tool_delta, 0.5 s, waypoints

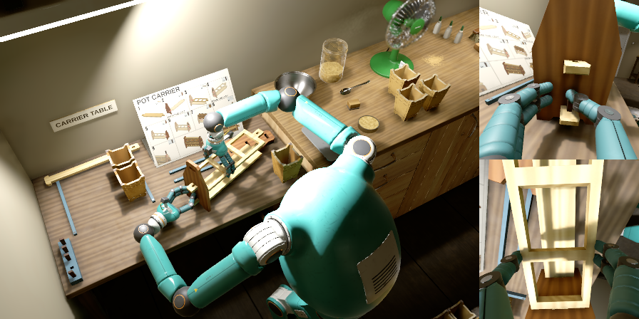R -109 1318 1128, 2 100 3, 75 1 -66, 106, tips 0 -64 145, 12 59 147, -12 59 147. L -223 1372 1034, 62 4 79, 79 1 -62, 19, tips 0 19 146, 12 -17 146, -12 -17 147. Base. Camera 1443, -2 75 66, 100 2 0

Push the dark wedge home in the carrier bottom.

R499499500500500500485t500537499i500471500m500470500 L509500450508497500504t500502500i500499501m500498500 B500500500
